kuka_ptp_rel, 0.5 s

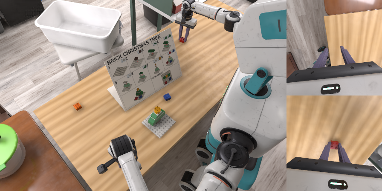R joints 86 52 -98 37 -83 82 -104, 538 -568 20, -1 0 -100, 100 -1 -1, 31. L joints 80 84 -75 119 -89 95 -68, 360 390 102, 0 0 -100, 97 -23 0, 54. Torso joints 373. Base. Camera 168 575 1001, 30 -49 -82, -86 -51 0

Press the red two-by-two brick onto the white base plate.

R: PTP_REL {A1 5.09, A2 7.40, A3 -0.35, A4 15.50, A5 -2.35, A6 3.14, A7 5.93}
R: GRIP(0.0)
L: PTP_REL {A1 0.02, A2 0.06, A3 0.02, A4 0.10, A5 0.02, A6 0.01, A7 0.05}
